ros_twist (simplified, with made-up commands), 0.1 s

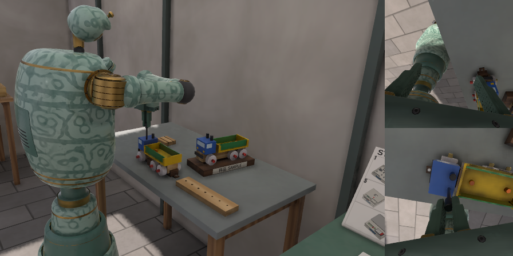R 387 67 190, 1 1 -100, 39 -92 0, 12. L 330 362 223, -17 -30 -94, 87 -50 0, 90. Base. Camera -402 -1198 658, 61 73 -31, 77 -64 4

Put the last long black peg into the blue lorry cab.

right_twist: {linear: {x: 0.003, y: 0.003, z: -0.024}, angular: {x: 0.00, y: 0.00, z: 0.00}}
right_gripper: {position: 0.000}
left_twist: {linear: {x: 0.000, y: 0.000, z: 0.000}, angular: {x: 0.00, y: 0.00, z: 0.00}}
left_gripper: {position: 0.090}
cmd_vel: {linear: {x: 0.000, y: 0.000}, angular: {z: 0.00}}
